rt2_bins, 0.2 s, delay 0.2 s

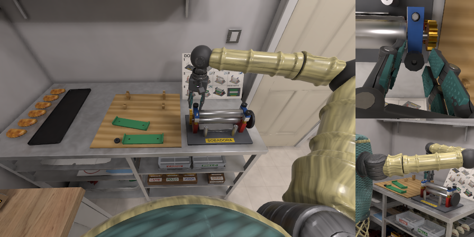R 630 -296 1031, 1 0 -100, 54 84 1, 38. Base. Head -19 45. Camera 127 -27 1492, 66 -23 -71, -32 -95 0

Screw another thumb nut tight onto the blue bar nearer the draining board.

0 128 128 128 129 128 207 169 128 128 128 128 128
